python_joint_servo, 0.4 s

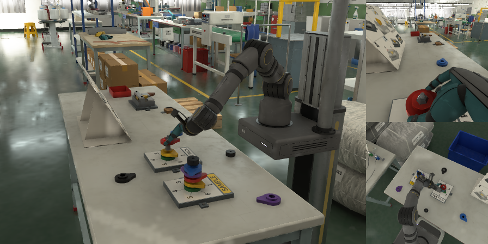R joints -36 47 -11 84 133 -74 7, 545 61 85, 61 -35 -71, -51 -86 -1, 32, tips 14 9 105, 13 70 105, 5 38 53. Torso joints 513. Base. Camera 942 1252 585, -34 -88 -32, -93 36 0
arm.servo_j([-0.629, 0.828, -0.195, 1.463, 2.327, -1.289, 0.126])
arm.gripper.move(0.032)
arm.move_thumb(0.014, 0.009, 0.105)
arm.move_index(0.013, 0.070, 0.105)
arm.move_middle(0.005, 0.038, 0.053)
torso.move(0.513)
base.move(0.000, 0.000, 0.000)

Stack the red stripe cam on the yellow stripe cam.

arm.servo_j([-0.623, 0.888, -0.188, 1.454, 2.322, -1.255, 0.168])
arm.gripper.move(0.018)
arm.move_thumb(0.013, 0.018, 0.104)
arm.move_index(0.013, 0.061, 0.104)
